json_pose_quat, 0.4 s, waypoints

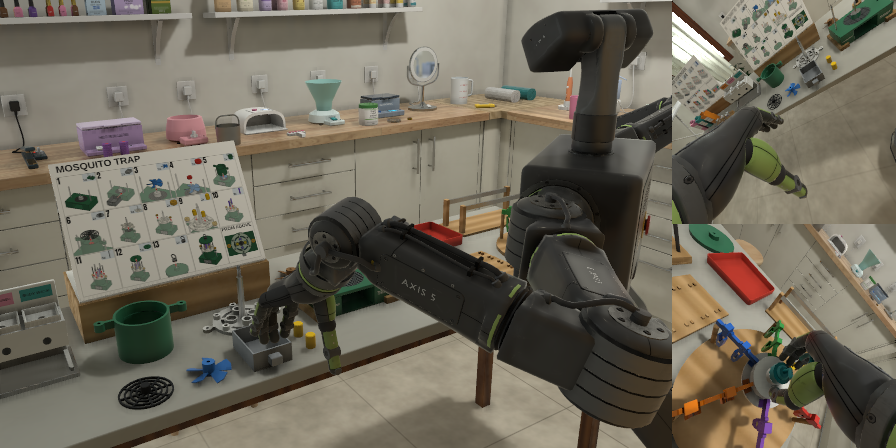R 173 -635 127, -1 0 -100, 96 -28 0, 44, tips 15 17 124, 21 76 125, 4 76 125, -13 77 122, -27 79 110. L 288 451 219, 0 0 -100, -94 35 0, 96, tips 15 12 123, 21 -106 124, 4 -106 125, -13 -107 122, -28 -104 102. Base. Camera -113 1055 646, 47 -82 -33, -87 -49 -2
{"right": {"position": [0.173, -0.635, 0.127], "rotation": [0.001, -0.799, -0.601, 0.003], "gripper": 0.044, "thumb": [0.015, 0.017, 0.124], "index": [0.021, 0.076, 0.125], "middle": [0.004, 0.076, 0.125], "ring": [-0.013, 0.077, 0.122], "little": [-0.027, 0.079, 0.110]}, "left": {"position": [0.288, 0.451, 0.219], "rotation": [0.002, 0.572, -0.820, 0.002], "gripper": 0.096, "thumb": [0.015, 0.012, 0.123], "index": [0.021, -0.106, 0.124], "middle": [0.004, -0.106, 0.125], "ring": [-0.013, -0.107, 0.122], "little": [-0.028, -0.104, 0.102]}, "base": [0.000, 0.000, 0.000]}

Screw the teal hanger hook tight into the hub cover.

{"right": {"position": [0.172, -0.637, 0.126], "rotation": [0.002, -0.519, -0.855, 0.004], "thumb": [0.015, 0.016, 0.124], "ring": [-0.013, 0.076, 0.122]}, "left": {"position": [0.287, 0.451, 0.219]}}
